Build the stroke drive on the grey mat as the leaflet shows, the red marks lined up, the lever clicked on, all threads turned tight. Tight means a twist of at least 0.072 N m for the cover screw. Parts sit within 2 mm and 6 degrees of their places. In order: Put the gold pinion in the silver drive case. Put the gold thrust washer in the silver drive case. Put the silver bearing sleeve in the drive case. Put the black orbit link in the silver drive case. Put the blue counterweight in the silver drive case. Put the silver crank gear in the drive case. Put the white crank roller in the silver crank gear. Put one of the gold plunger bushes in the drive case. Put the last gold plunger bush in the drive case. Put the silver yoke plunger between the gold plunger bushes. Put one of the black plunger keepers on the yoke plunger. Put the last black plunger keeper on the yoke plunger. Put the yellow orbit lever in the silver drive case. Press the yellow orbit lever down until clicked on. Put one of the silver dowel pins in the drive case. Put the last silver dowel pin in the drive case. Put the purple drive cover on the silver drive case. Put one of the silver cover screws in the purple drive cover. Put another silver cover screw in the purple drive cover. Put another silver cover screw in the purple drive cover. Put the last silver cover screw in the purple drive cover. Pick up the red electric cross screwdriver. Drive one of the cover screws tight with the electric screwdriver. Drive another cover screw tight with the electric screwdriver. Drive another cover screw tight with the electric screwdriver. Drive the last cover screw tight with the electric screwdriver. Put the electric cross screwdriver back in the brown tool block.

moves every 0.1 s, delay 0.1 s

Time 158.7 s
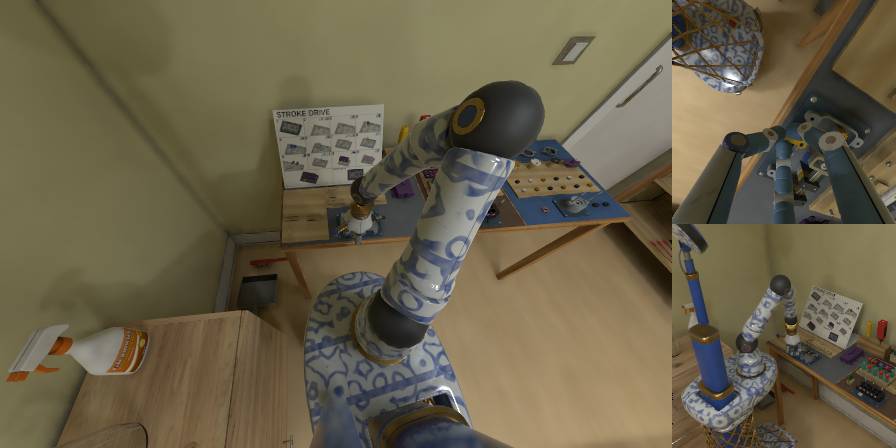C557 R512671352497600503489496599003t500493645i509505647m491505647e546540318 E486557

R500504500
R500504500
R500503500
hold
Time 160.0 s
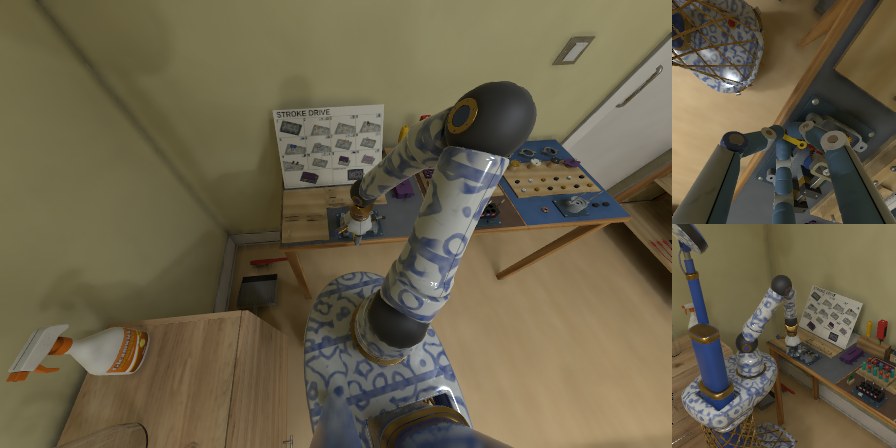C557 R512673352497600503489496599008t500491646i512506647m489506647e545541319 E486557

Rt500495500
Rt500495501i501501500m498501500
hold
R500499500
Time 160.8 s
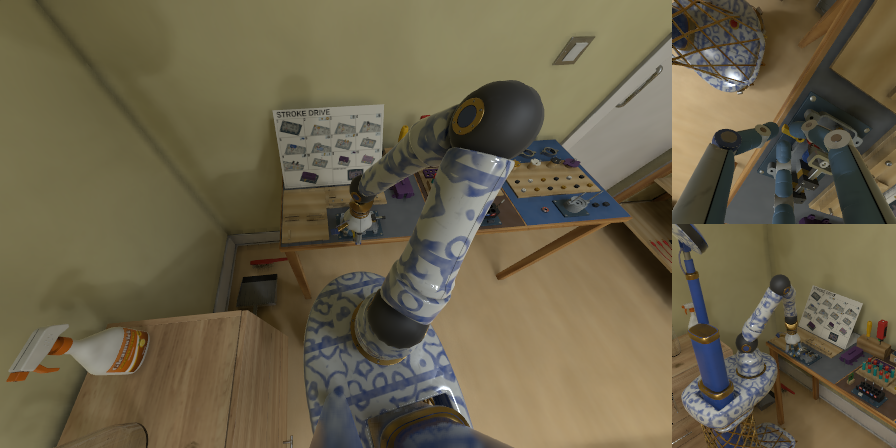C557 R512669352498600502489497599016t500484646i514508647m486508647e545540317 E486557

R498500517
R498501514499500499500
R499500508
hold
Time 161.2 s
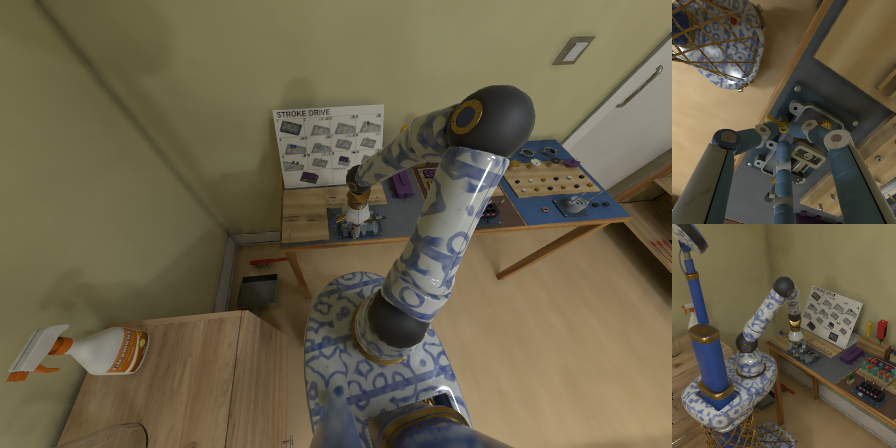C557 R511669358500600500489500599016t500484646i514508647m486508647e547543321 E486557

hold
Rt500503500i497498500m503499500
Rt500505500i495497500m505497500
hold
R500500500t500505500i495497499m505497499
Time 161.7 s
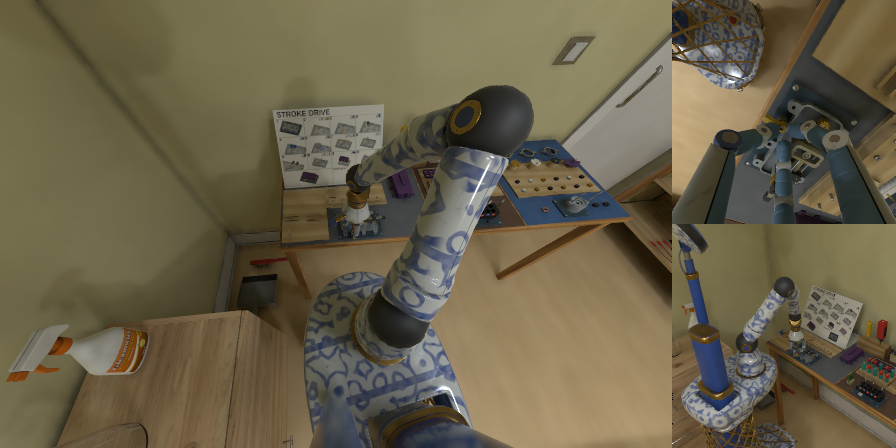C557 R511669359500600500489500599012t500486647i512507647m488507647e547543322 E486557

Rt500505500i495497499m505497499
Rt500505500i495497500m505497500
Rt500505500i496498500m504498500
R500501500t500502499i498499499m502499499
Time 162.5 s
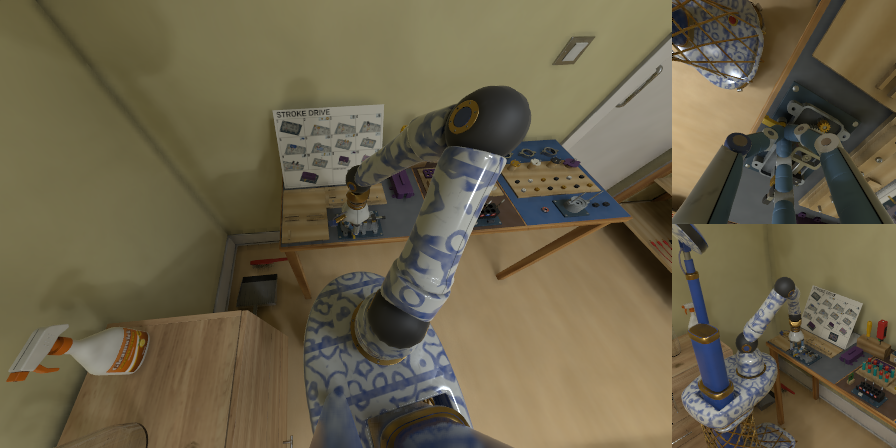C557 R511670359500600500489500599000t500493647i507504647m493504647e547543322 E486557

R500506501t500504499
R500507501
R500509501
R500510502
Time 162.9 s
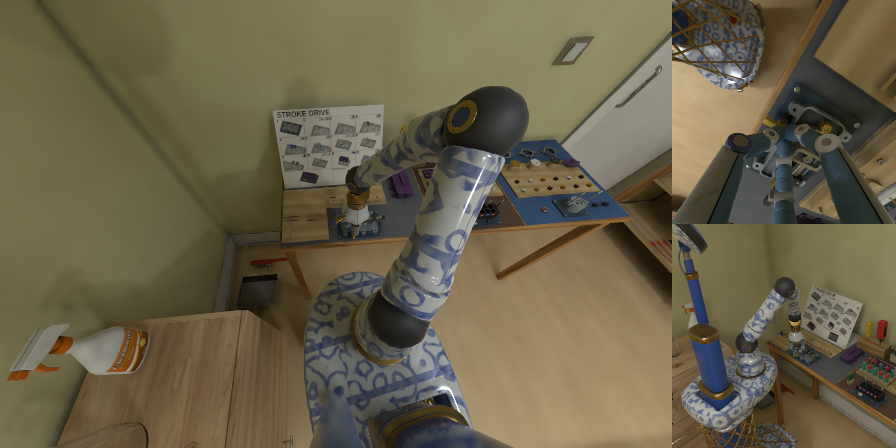C557 R511671359500600500489500599000t500494646i506505647m493505647e547544323 E486557

R500512502
R500514502
R500515503
hold
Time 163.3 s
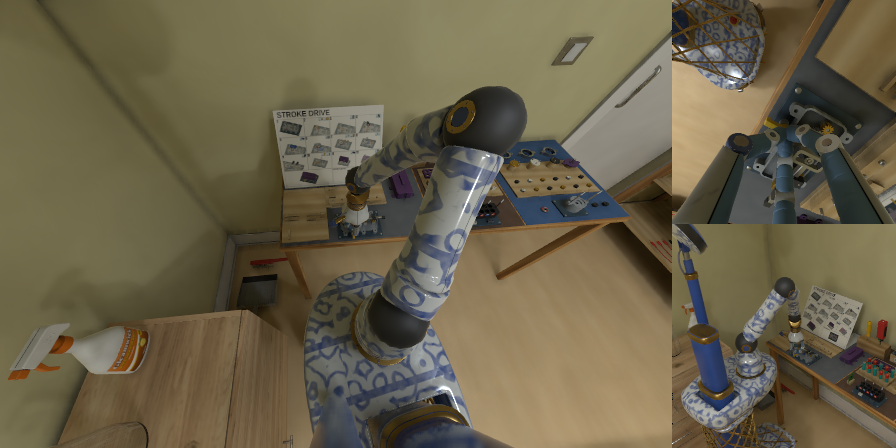C557 R511671359500600500489500599000t500496645i506506647m493506647e546544324 E486557

hold
R500506503
R500496503
R500488502
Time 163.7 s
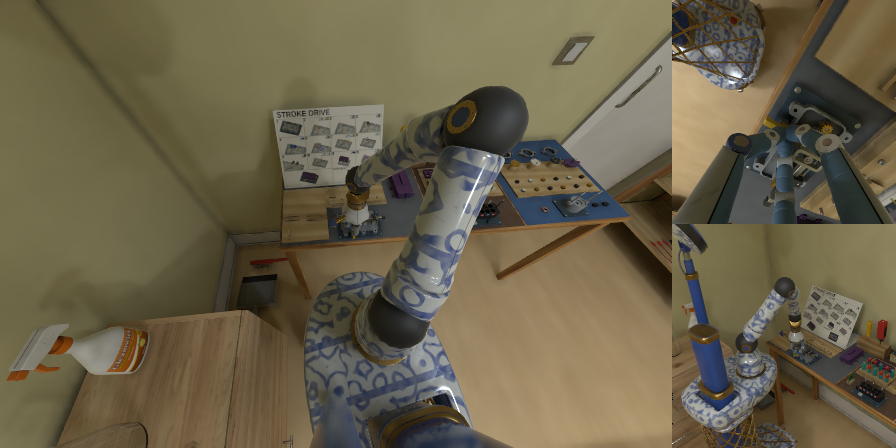C557 R511671359500600500489500599000t500495646i506506647m493506647e546544323 E486557

R501481500
R506481503e508493487
R512486507
R517492510
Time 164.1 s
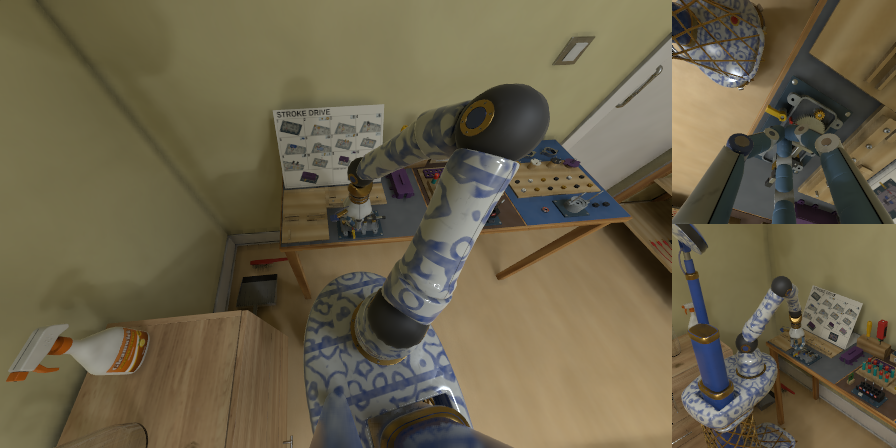C557 R513663360500600500489500599000t500493647i507505647m493505647e548541318 E486557

R520497511
R522500512
R523501513
R522500513500500500500
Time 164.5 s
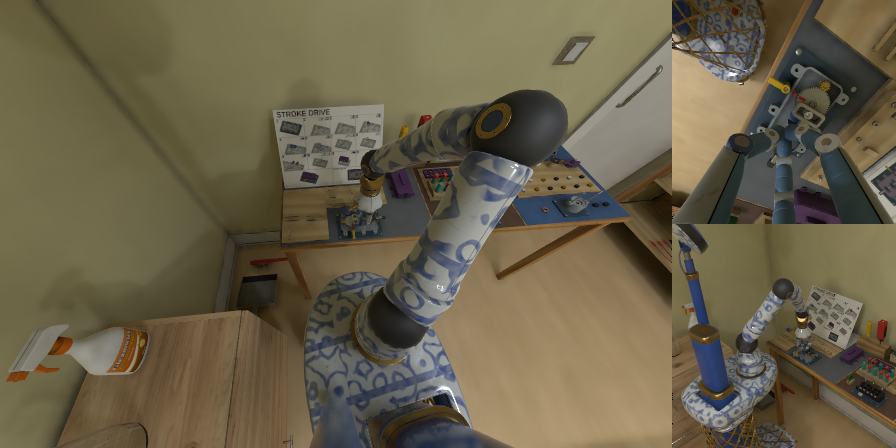C557 R522662365500600500489500599000t500493647i507505647m493505647e553542316 E486557

R521500512
R516504509500500500500
R510507506
R505507503500500500500
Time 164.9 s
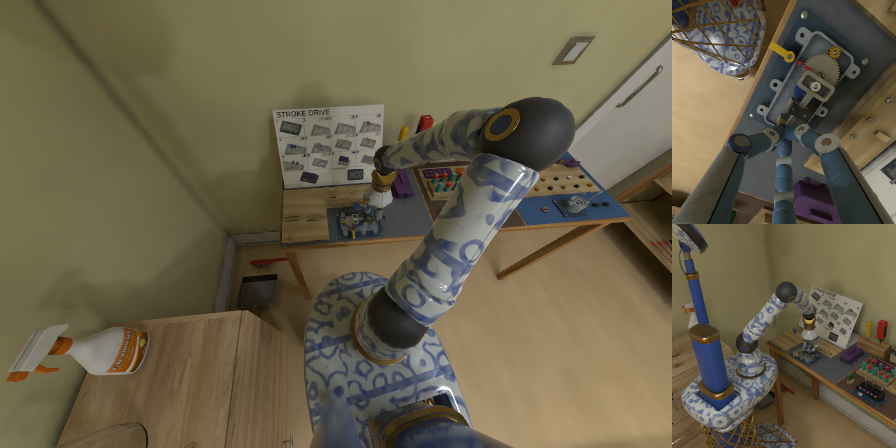C557 R529663370499600500489500599000t500493647i507505647m493505647e558544317 E486557

R501505501
R500503500
R500503500
R500504500e503504502
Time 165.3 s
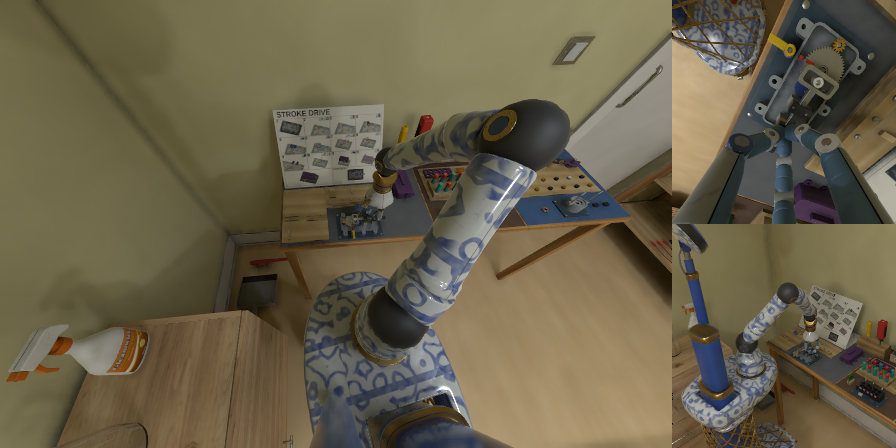C557 R530665370499600500489500599000t500493647i507505647m493505647e559546318 E486557

R500504499
R500502499
R500499500
R499494501
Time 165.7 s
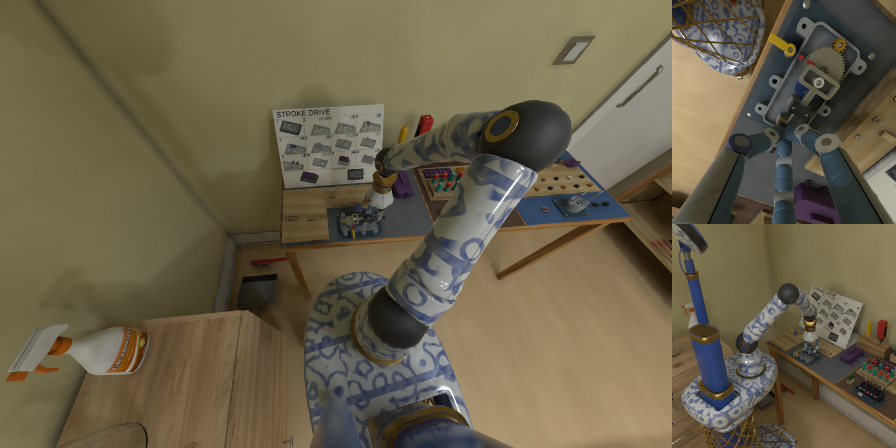C557 R530665370499600500489500599000t500494647i506505647m493505647e559546318 E486557

R499488503
R498487506
R497488509
R497493507
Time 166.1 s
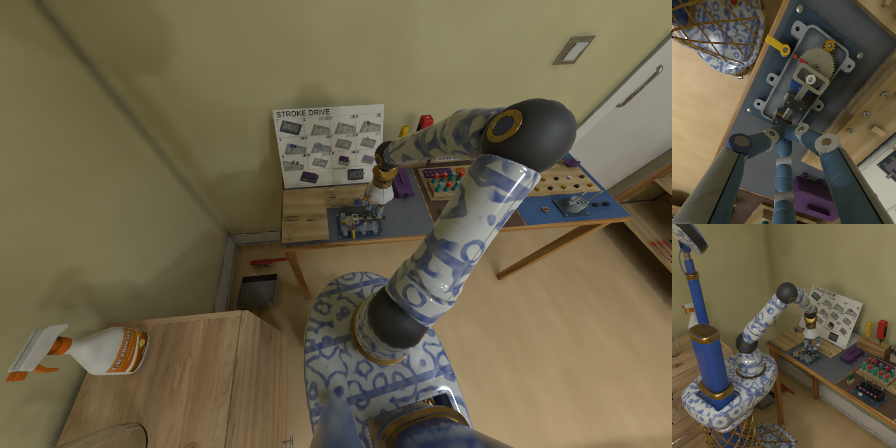C557 R530661372499600500489500599000t500493647i507505647m493504647e559545317 E486557

hold
hold
hold
R500497508500499500500t500502498i496497498m504497498
R500495518500498500500t500498499i500499499m500500499
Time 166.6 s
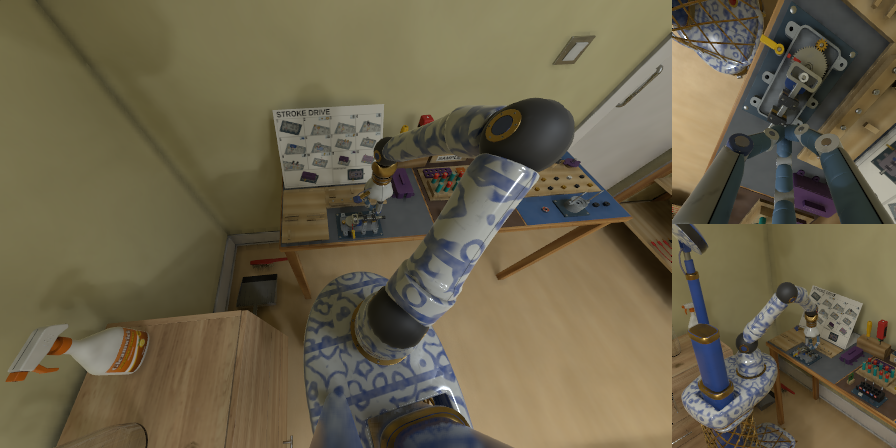C557 R529659373499600500489500599000t500493647i507505647m493504647e558545317 E486557

R499500529500497500500t500493499i505502499m495502499
R498508537500496500500t500492499i507503499m494503499e505524528
R497511541500495500500t500494500
R498512538500495500500
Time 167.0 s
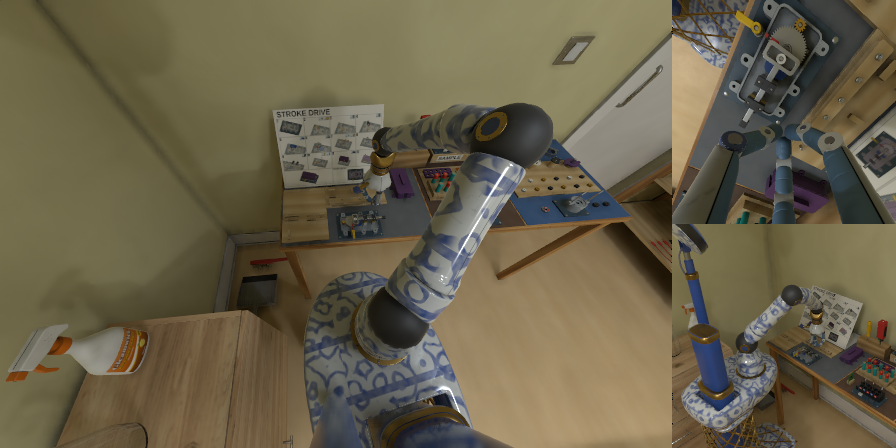C557 R528660385499600499484501599007t500488646i510505646m490506646e560551325 E486557

R499514528
R499514517501499500500
R500509507
hold
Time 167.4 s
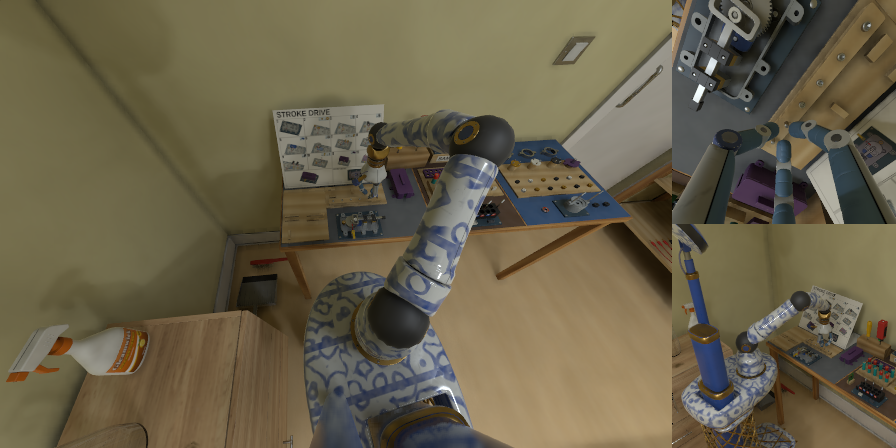C557 R528666398499600498480501598014t500485647i514507646m487507646e559561335 E486557

hold
hold
R500505501501500499500
R499511501502500499500
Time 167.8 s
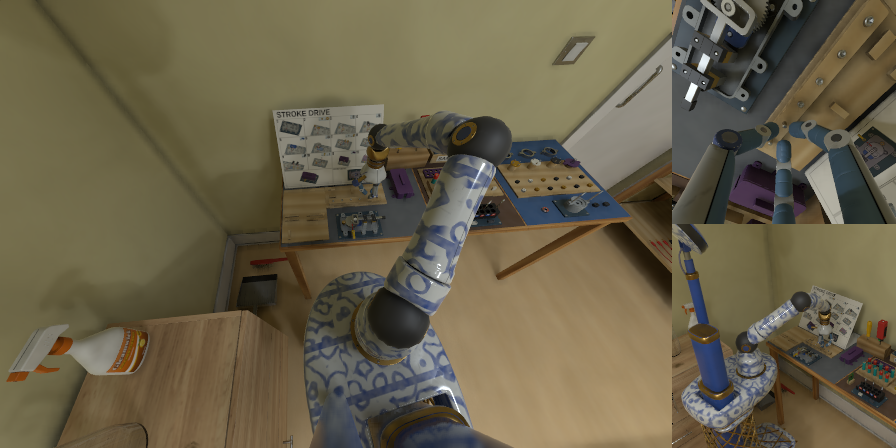C557 R528667398499600499479501598015t500485647i514507646m487507646e559562335 E486557

R499512500
R500510500
R500506500
R500503500t500503500i498499500m502499500
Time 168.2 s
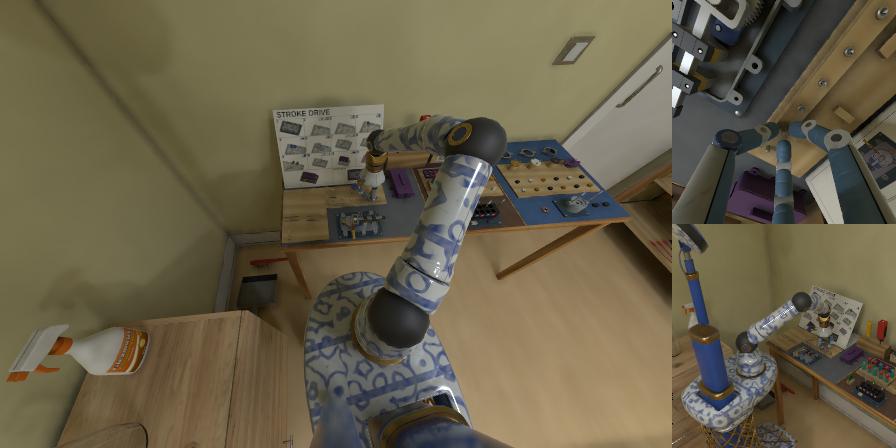C557 R527671399500600501479499598015t500485647i514507646m487507646e558563337 E486557

Rt500505500i496498500m504498500
Rt500505500i496498500
Rt500505500i496498500m504498500
Rt500505500i495498500m504498500
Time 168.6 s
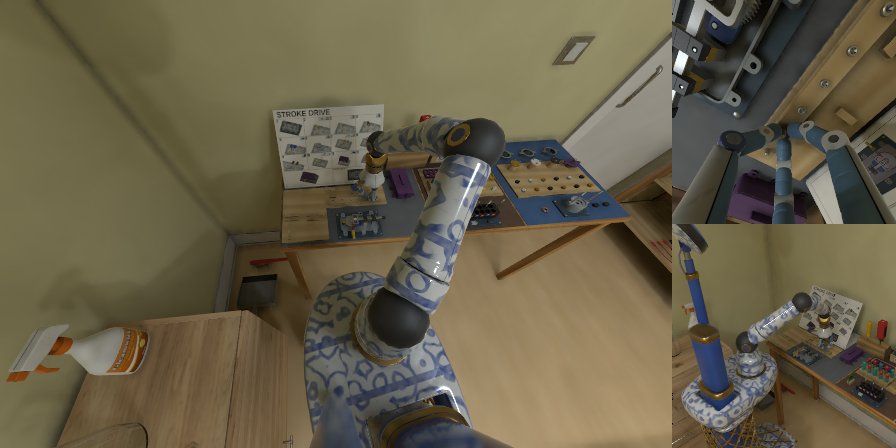C557 R527672399500600501479499598008t500489647i511506647m490506646e558564337 E486557

Rt500505500i496498500m504498500
Rt500501500i499500500m501499500
Rt500504498i496497497m505497497
R500500500
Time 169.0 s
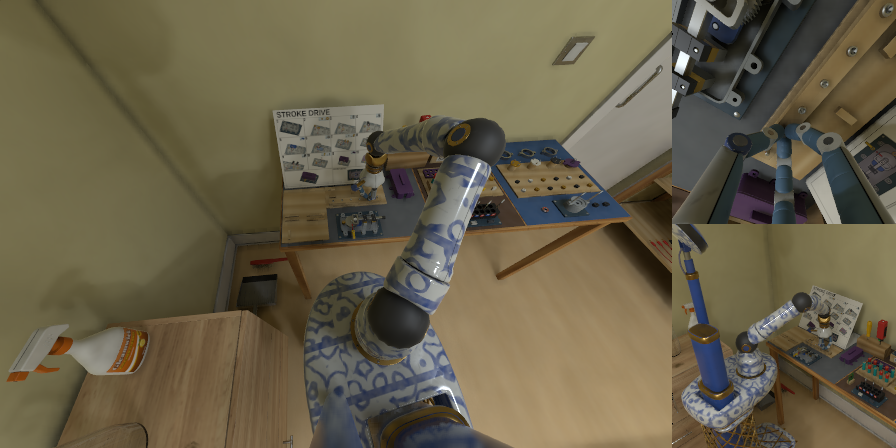C557 R528672399500600501479499598003t500492648i509505648m491505647e558564337 E486557

R500496500t500504497
R500492500
R500491500
R500490499
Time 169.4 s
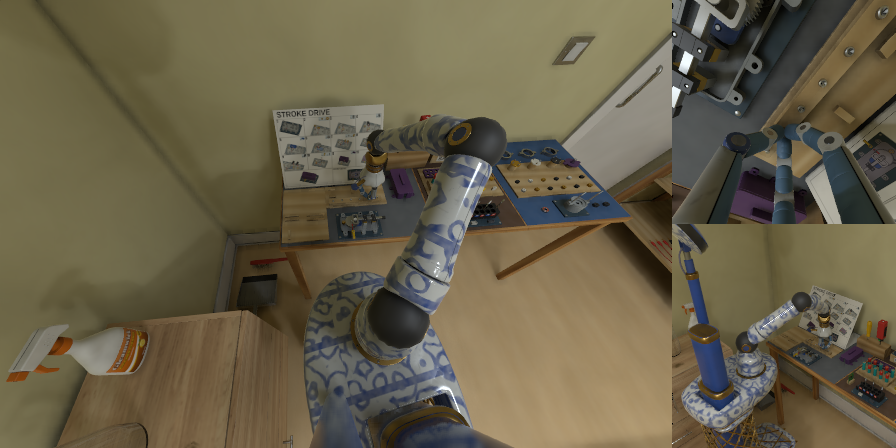C557 R528670399500600501479499598002t500492647i509504647m492505647e558563337 E486557

R499486497500499500500e503494494
R496483493500495500500
R493484485499484500500
R489487478499473500500
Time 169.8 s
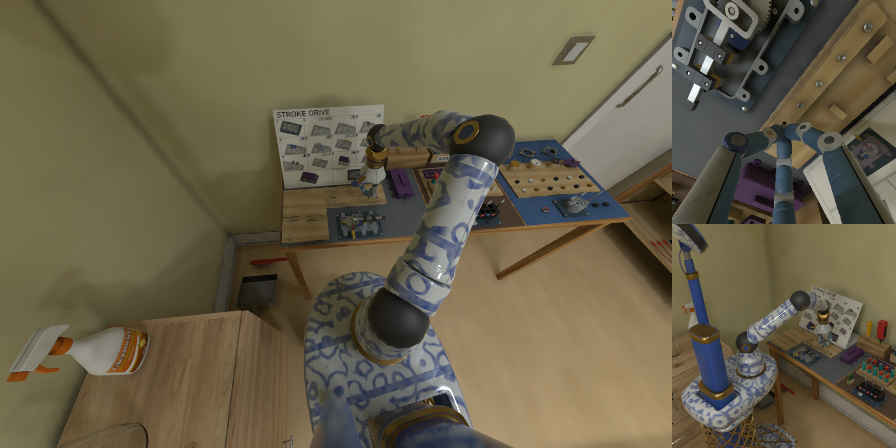C557 R527666398500600501478499597002t500492646i509504647m492505647e559560334 E486557

R487491475499467500500
R487495474499467500500e508495489
R487503475499472500500
R489513478499479500500
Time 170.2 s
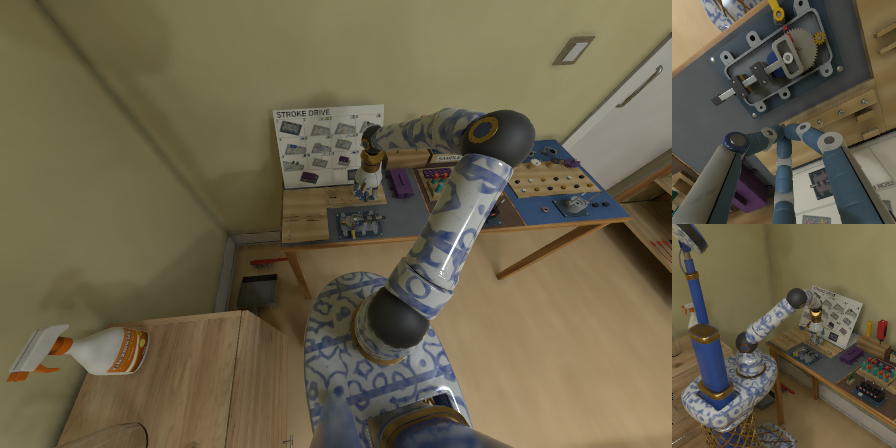C557 R522661388500600500440500580002t500492646i509504647m492505647e561555328 E486557

R494518487499489500500
R498518496
R500511499
hold
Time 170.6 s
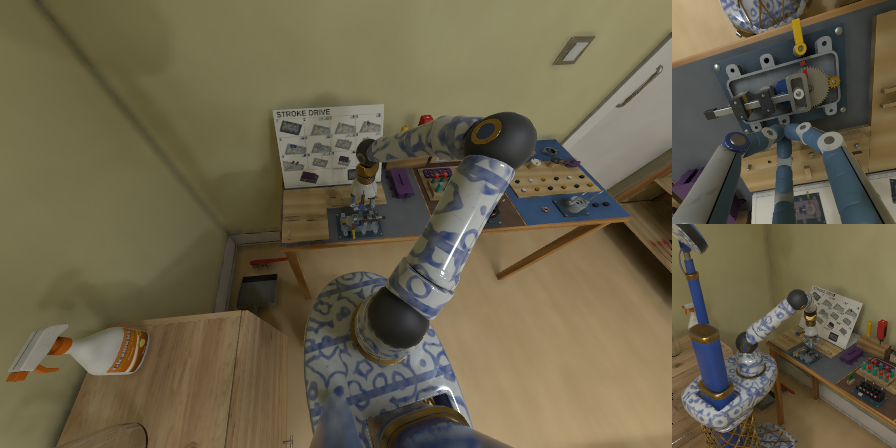C557 R519666380500600500422500562002t500492646i509504647m492505647e561556329 E486557

hold
hold
R500501502
R499503502
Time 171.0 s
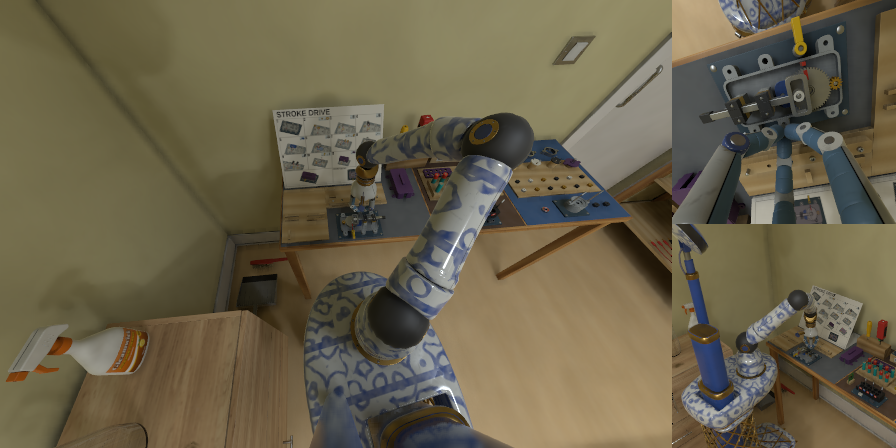C557 R519668380500600499422500562002t500492646i509504647m492505647e561557330 E486557

R499503501
R500503501t500503499i495499498m503496498
hold
R500502500
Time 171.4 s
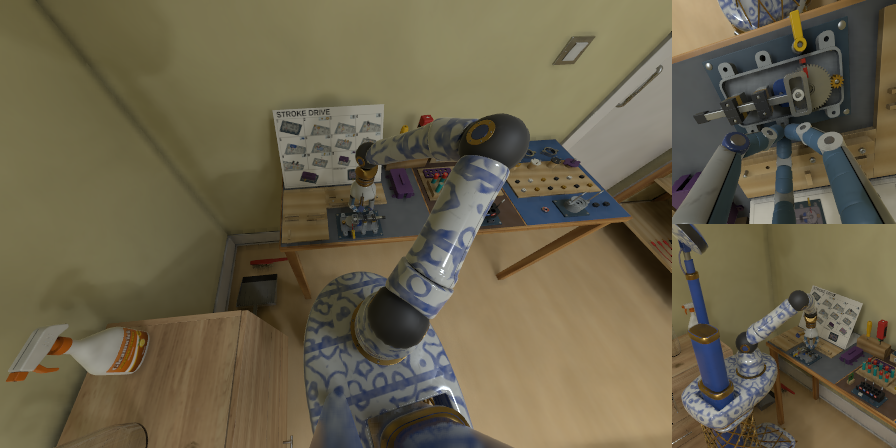C557 R518669381500600499422500562002t500492647i508504647m492505647e561558331 E486557

R500503499
R501503498t500503499i497499499m503498498
Rt500501499i499499499m501499499
Rt500499500i501500500m499500500
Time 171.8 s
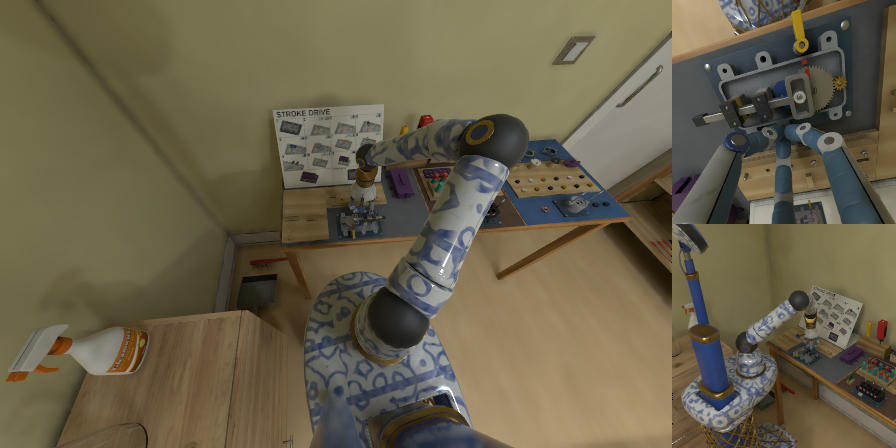C557 R519670380500600499422500562003t500491647i508505647m491504647e561558331 E486557

Rt500498500i501501500m499501500
Rt500498500i502501500m498501500
Rt500497500i502502500m498501500
Rt500494500i505503500m496503500
Rt500495500i503502500m497502500
Rt500497500m498502500
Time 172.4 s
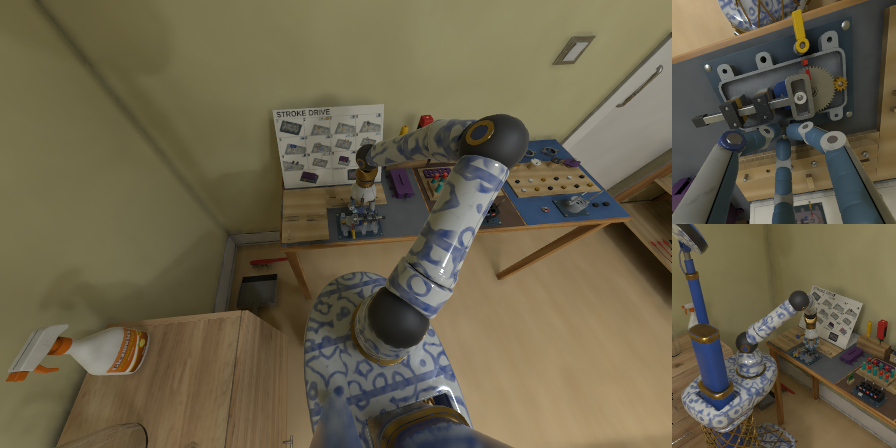C557 R519670380500600499422500562010t500487647i511507647m489506647e561558331 E486557

Ri501500500
hold
hold
R500493500500499501500
R500488499501499501500t500504500i498499500m503498500
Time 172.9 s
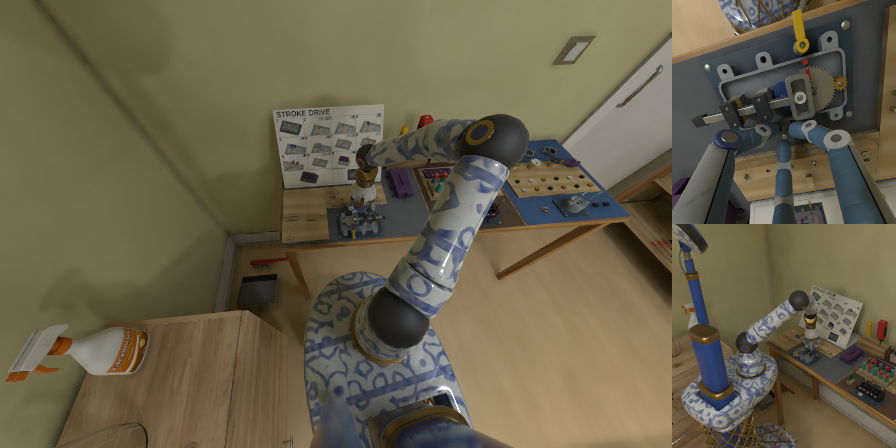C557 R519670380500600499422500562015t500484647i513508647m487508647e561558331 E486557

R500491499t500506500i496498500m505497500
hold
Rt500506500i496497500m505497500
Rt500506500i496497500m505497500
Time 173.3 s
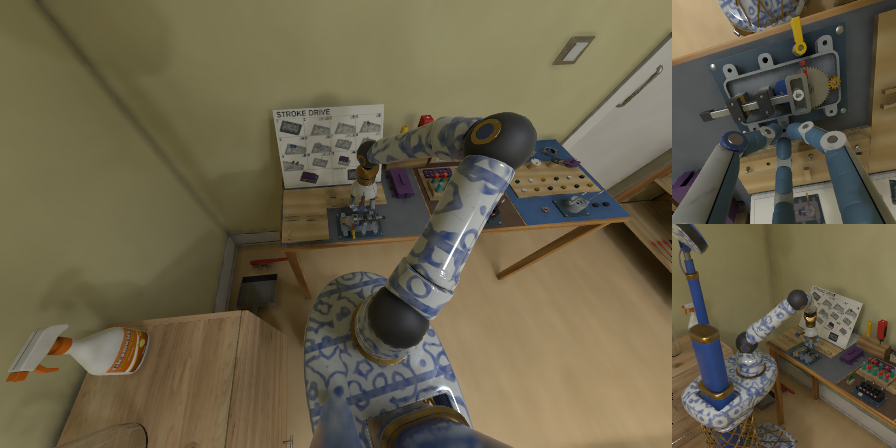C557 R518667380499600500421499562006t500490647i510506647m491505647e561556329 E486557

Rt500506500i496497500m505497500
Ri495498500
R500501500t500505498i496498498m505497497
R500503500i496498498
